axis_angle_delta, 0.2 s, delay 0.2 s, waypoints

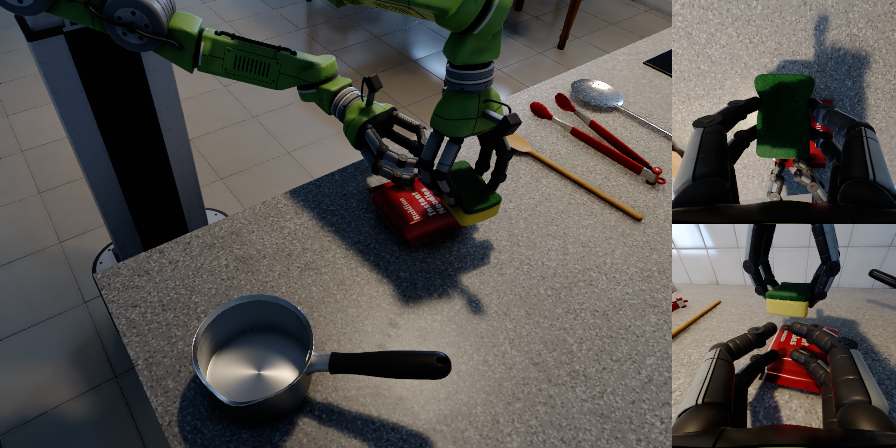R 644 289 56, 98 12 -17, 13 -99 2, 13, tips 18 -15 146, 18 14 147, -18 14 146, -18 -15 147. L 746 288 88, 22 -4 -97, -14 -99 0, 47, tips 18 31 147, 18 -32 147, -18 -33 147, -18 32 147. Camera 1124 -189 601, -58 39 -72, 56 83 1

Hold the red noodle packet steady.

right position: 0.0 -0.1 -0.1; rotation: -0.12 0.99 -0.08 0.2; thumb: 0.0 0.0 0.0; index: 0.0 0.0 0.0; middle: 0.0 0.1 0.1; ring: 0.0 0.0 0.0
left position: -2.4 1.0 -2.5; rotation: -0.99 0.15 0.00 4.7; gripper: 3.2; thumb: 0.0 -0.4 -0.1; index: 0.0 0.6 -0.2; middle: 0.0 0.4 -0.1; ring: 0.0 -0.5 -0.1
